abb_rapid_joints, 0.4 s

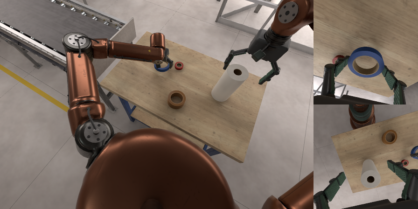R joints 110 50 -81 74 -68 98 -131, 581 -94 331, 0 0 -100, 0 100 0, 138. L joints 76 71 -83 107 69 -64 68, 677 336 60, 34 5 -94, -15 99 0, 111. Torso joints 398. Camera 81 31 817, 37 22 -90, 50 -86 0
T_ROB_R: MoveAbsJ [110.2,50.0,-81.1,74.4,-68.4,98.3,-131.4], vmax, fine, tool0;
T_ROB_R: g_MoveTo 138.0;
T_ROB_L: MoveAbsJ [76.3,70.8,-83.1,107.0,69.2,-64.0,68.1], vmax, fine, tool0;
T_ROB_L: g_MoveTo 110.5;
Set_torso [398.1];

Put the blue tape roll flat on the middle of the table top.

T_ROB_L: MoveAbsJ [78.3,66.0,-84.4,109.6,67.6,-64.8,69.5], vmax, fine, tool0;
T_ROB_L: g_MoveTo 95.9;
